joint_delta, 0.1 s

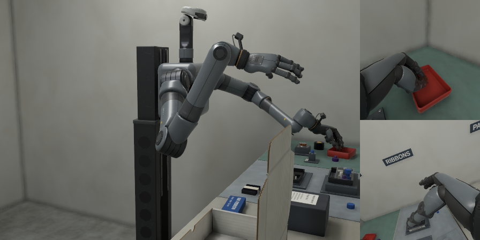R joints 10 45 44 126 -114 82 -119, 489 -316 1186, 56 65 -51, 80 -58 14, 96, tips 17 -13 122, 29 106 123, 6 107 125, -18 107 121. L joints 53 56 -76 87 14 -60 144, 732 271 825, 54 -22 -81, -50 -86 -10, 7, tips 16 -34 123, 25 -59 125, 6 -57 124, -14 -42 56. Torso joints 597. Base. Camera 542 -1565 1232, -31 94 -17, 95 32 0

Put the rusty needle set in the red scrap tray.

L501496501499501491503502t500501500i500498500m500498500r500500500 B500500500
